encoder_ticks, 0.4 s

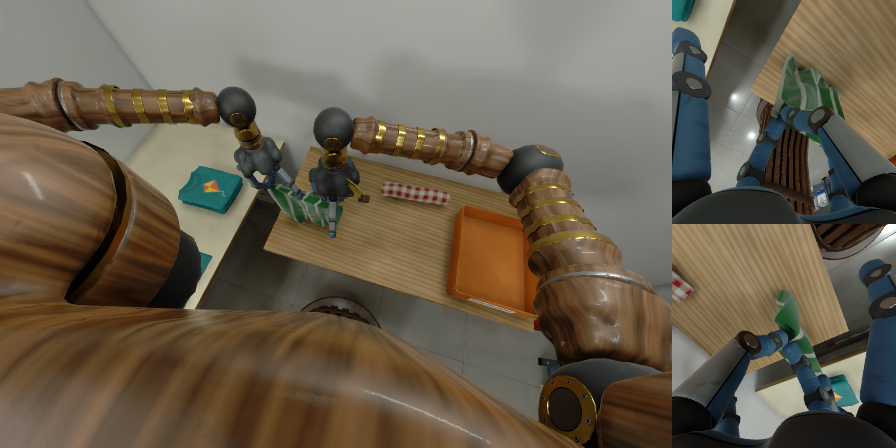R joints 10 70 -89 116 71 -99 -1, 451 138 1149, 2 1 -100, -25 97 0, 0, tips 0 -7 179, 115 0 177, 0 12 179, -129 0 171. L joints 80 90 -109 135 76 -77 -135, 460 366 1133, 0 0 -100, 98 -19 0, 0, tips 0 8 179, 124 0 174, 0 -10 178, -115 0 177. Torso joints 558. Base. Camera 95 22 1779, 40 12 -91, 30 -95 0
2162,2842,1031,3363,2850,922,2036,0,0,-7,179,115,0,177,0,12,179,-129,0,171,2954,3071,812,3579,2915,1175,518,0,0,8,179,124,0,174,0,-10,178,-115,0,177,558,0,0,2048

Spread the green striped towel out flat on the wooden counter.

2143,2925,1024,3461,2950,941,2147,1,0,19,161,115,0,177,0,-24,152,-130,0,170,3000,3108,855,3667,2959,1154,557,0,0,-18,161,129,0,171,0,24,152,-115,0,177,558,0,0,2048
